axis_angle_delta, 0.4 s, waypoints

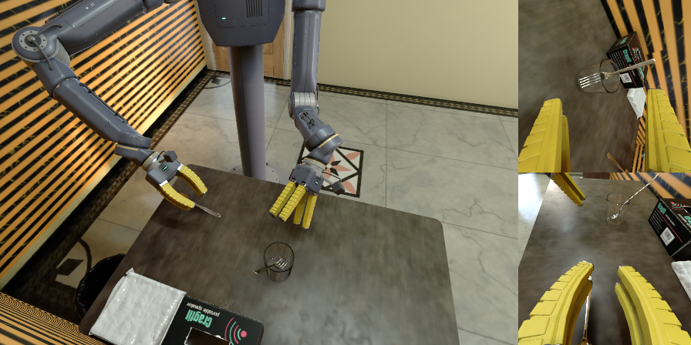R 639 -184 107, 47 68 -57, 82 -57 0, 35. L 751 71 119, 69 -48 -53, 26 -53 81, 110. Camera 1103 -15 742, -66 3 -75, 8 100 -4

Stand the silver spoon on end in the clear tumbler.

right position: -6.2 -6.5 -1.6; rotation: -0.76 0.48 0.43 7.7; gripper: 3.5
left position: -0.8 -0.7 -1.5; rotation: 0.73 -0.64 -0.24 29.7
